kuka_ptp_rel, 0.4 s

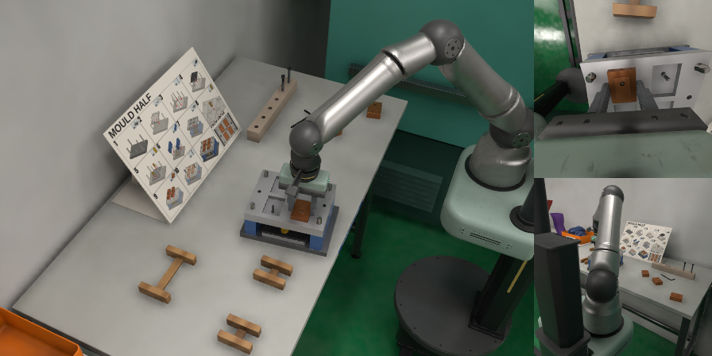R joints -31 39 23 82 -16 62 -42, 451 426 974, 0 1 -100, 99 16 0, 44. Torso joints 509. Base. Camera 140 1263 1991, 30 -63 -72, -90 -43 0

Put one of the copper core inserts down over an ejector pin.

PTP_REL {A1 -0.03, A2 0.22, A3 -0.03, A4 -0.03, A5 -0.05, A6 -0.10, A7 0.02}
GRIP(58.8)
